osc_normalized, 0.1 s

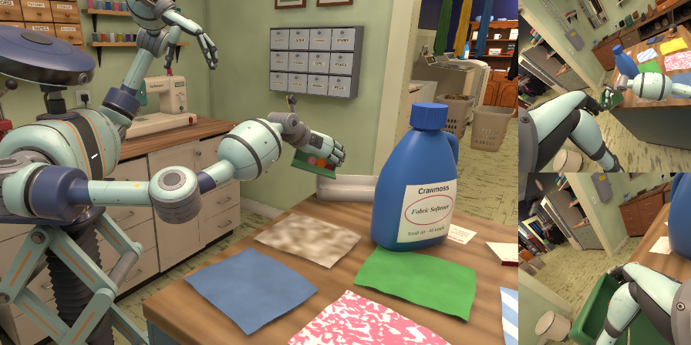R 731 115 126, 4 83 -55, 97 -17 -19, 96, tips 14 -21 118, 22 115 117, 4 113 121, -12 113 118. L 378 73 370, 0 0 -100, -100 0 0, 96, tips 15 12 123, 21 -106 124, 4 -106 125, -13 -107 122. Camera 587 -894 429, -3 94 -35, 100 3 0

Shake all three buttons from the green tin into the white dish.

[0.071, 0.097, -0.014, 0.067, -0.007, -0.075, -1.00, 0.000, 0.000, 0.000, 0.000, 0.000, 0.000, 0.000, 0.000, 0.000, 0.000, 0.000, 0.000, 0.000, 0.000, 0.000, 0.000, 0.000, 0.000, -1.00, 0.000, 0.000, 0.000, 0.000, 0.000, 0.000, 0.000, 0.000, 0.000, 0.000, 0.000, 0.000]
